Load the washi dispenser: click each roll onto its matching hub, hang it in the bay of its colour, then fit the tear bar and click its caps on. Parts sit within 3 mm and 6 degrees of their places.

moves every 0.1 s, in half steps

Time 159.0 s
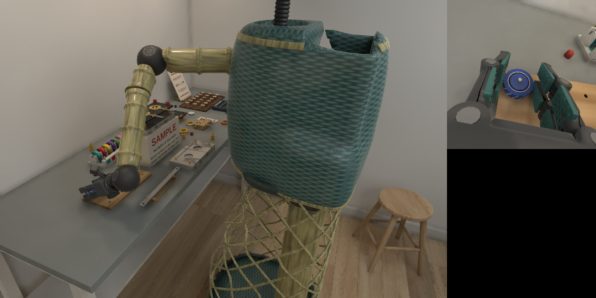C529 R380671470426552542550500587044e430568542

R494526505e501534516
Re501520513
R494520505
hold
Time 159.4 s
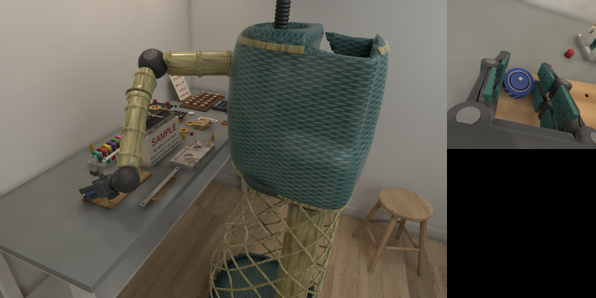C529 R380671470426552543550500587044e430571544

R494518505
R496510502
R499500502
R500494500
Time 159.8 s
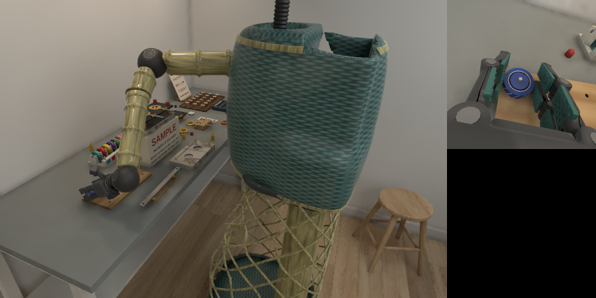C529 R380671470426553542550500587044e431571544

R500486500
R502472501498502499500e499486512
R499462504496504495500
R499458512494510488500
